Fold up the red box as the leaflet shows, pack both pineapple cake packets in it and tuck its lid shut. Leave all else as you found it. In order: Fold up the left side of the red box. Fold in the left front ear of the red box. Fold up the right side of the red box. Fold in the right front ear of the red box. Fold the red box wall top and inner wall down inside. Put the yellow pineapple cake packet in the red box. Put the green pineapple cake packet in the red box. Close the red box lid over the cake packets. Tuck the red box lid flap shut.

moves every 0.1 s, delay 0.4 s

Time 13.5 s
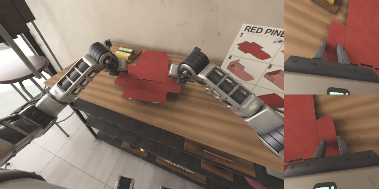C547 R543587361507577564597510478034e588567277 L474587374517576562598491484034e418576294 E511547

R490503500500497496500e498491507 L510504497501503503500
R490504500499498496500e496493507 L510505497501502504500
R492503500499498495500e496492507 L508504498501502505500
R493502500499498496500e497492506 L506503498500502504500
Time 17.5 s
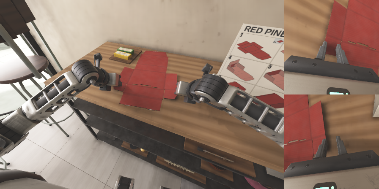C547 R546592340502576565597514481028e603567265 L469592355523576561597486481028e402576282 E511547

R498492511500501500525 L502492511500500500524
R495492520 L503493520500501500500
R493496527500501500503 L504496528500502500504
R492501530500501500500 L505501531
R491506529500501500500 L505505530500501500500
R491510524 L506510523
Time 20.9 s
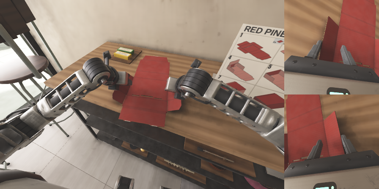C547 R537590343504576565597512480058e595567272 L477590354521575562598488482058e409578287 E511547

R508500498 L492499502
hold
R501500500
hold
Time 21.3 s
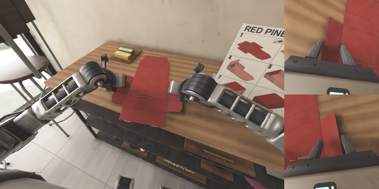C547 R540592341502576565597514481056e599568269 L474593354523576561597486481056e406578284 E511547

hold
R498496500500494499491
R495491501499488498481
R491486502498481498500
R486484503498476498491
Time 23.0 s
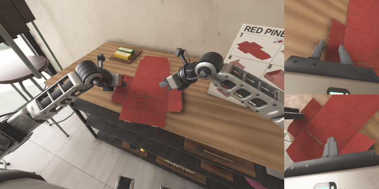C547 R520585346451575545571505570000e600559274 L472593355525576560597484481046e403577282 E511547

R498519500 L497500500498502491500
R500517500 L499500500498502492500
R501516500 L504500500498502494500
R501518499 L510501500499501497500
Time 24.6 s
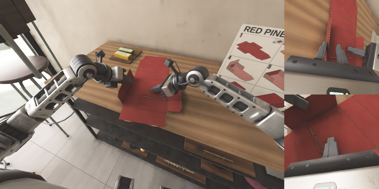C547 R512595348437568539552499586000e595565275 L483585352550569553587458473029e405578283 E511547

L516516497501506497500
L514517497499504498500
L513518498
L512517498497502500500
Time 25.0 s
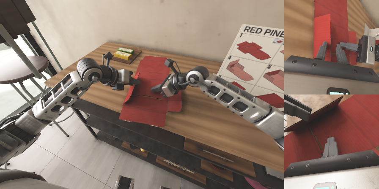C547 R512595348437568539552499586000e595565275 L493585348559564548580454462029e408581283 E511547

L510512499496500505500
L506506500494498512500
L498497502493497517500
L488490505493495520500
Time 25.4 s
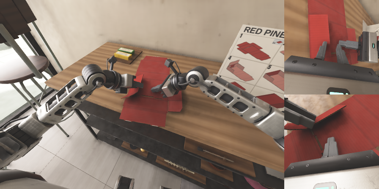C547 R512595349438568539552499585000e595565275 L496588348563562548578454457029e409582282 E511547

L480491507494493522500
L477495508495493522500
L480498507496495519500e508480520
L485500505497496514500e502481515
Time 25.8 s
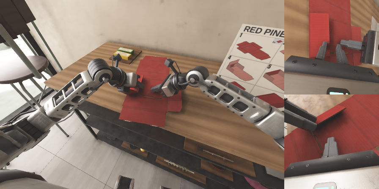C547 R512595348437568539552499586000e595565275 L496588347550573546586465462028e414580289 E511547

L491501503498498507500e499488508
L497501502499499502500e499495503
hold
hold
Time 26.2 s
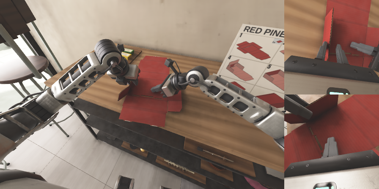C547 R512595348438568539552499586000e595565275 L488585350521588543596491472028e419571300 E511547

hold
hold
L500502502
L501503503
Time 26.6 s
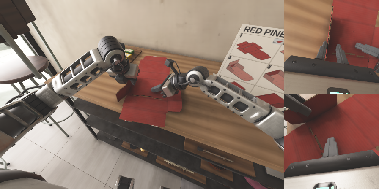C547 R512595348438568539552499586000e595565275 L486585350514590542597497474028e419568302 E511547

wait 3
L499494501e497492504
L497486501500500500506e493484507
L486481500500499501500e488484504
L475483498499498501512e480483499
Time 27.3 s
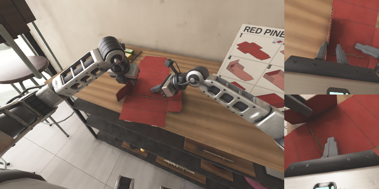C547 R512595348438568539552499586000e595565275 L486585351514590542597497474028e419568302 E511547

L465490497500497501500
L460499496500496502510
L464512495500497502500
L474522496500498501500
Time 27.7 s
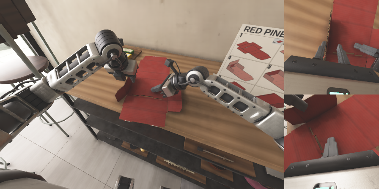C547 R512595348438568539552499586000e595565275 L483580350514590542597497475034e416563304 E511547

L486532495
L495536493499499501500
L502531490
L508521487
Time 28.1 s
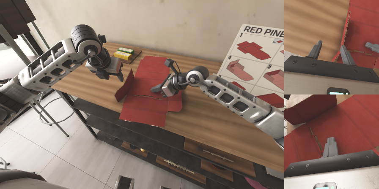C547 R512595348438568539552499586000e595565275 L468579348510590543598499479056e403560297 E511547

L513511484
L515505483500500500500
L517502484
L518501487
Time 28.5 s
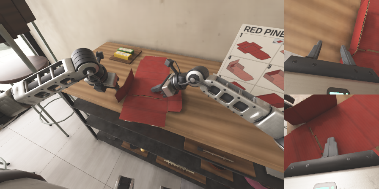C547 R512595348438568539552499586000e595565275 L464592344508590543598500481056e398563290 E511547

L519501494
L521501499
L522501506
L522501513500500500496
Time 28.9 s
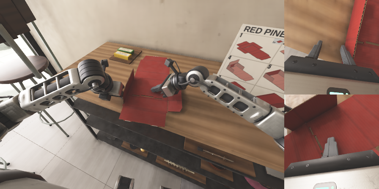C547 R512595348438568539552499586000e595565275 L470595337508590543598500481056e401567291 E511547

L519501518
L515501521500500500488
L510501523
L506501524500500499487
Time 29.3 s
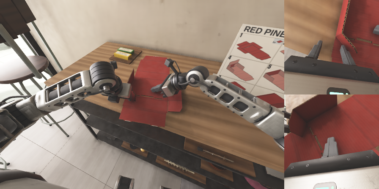C547 R512595348438568539552499586000e595565275 L479595335508590543598500481056e409570295 E511547

L502501523
L501501520500501499490
L499501516
L499501511500500500493
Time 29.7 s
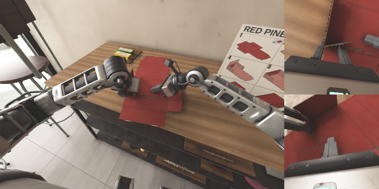C547 R512595348438568539552499586000e595565275 L486595344508590543598501481041e417570300 E511547

L498501507500500500500
L499501505
hold
L500502501500500500512
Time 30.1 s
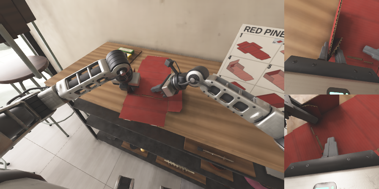C547 R512595348438568539552499586000e595565275 L486595351508590543598500481019e418568302 E511547

L503502498
L505501497500500500514
L505501502
L505500510499500500500
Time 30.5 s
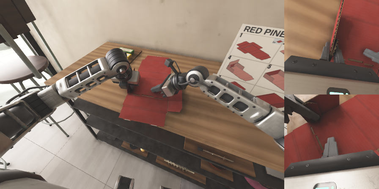C547 R512595348438568539552499586000e595565275 L485595353508590543598500481013e418568302 E511547

L506500518496500501500
L507500522491499503512
L508501521486499505500
L510501519483500505513
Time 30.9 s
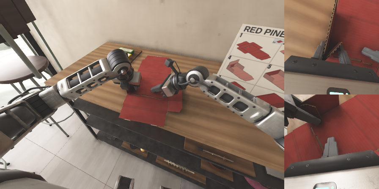C547 R512595348438568539552499586000e595565275 L486595352509590543598500480039e419568302 E511547

L511501518481500505500
L511501518481499506516
L510502517482499506500
L508504514485500505500
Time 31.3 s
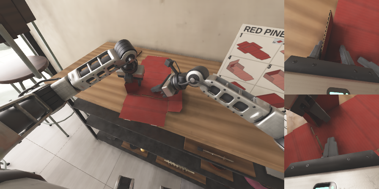C547 R512595348438568539552499586000e595565275 L489594360505595532598502481052e428564308 E511547

L506509509490500503500
L504514505495499502500
L502516503
L501519503
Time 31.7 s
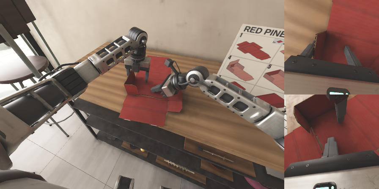C547 R512595348438568539552499586000e595565275 L494594367496600504598504481081e447554315 E511547

L501520503
hold
L501520503500499502500
hold
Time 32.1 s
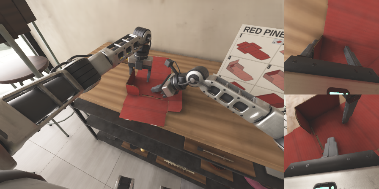C547 R512595349438568539552499586000e595565275 L496596369494600494598505481079e456549316 E511547

hold
hold
R502511500
R503503500496501497514
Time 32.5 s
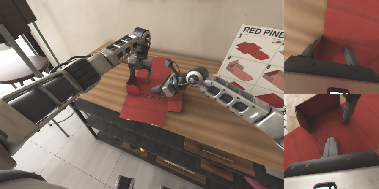C546 R512595349438568539552499586000e595565276 L496597370496600494598503479078e456549317 E511547

R506492501495506499508 L501519502
R509482501494512501511 L500519501500498504496
R516480500492520503500
R523487499491527505505 L498519501
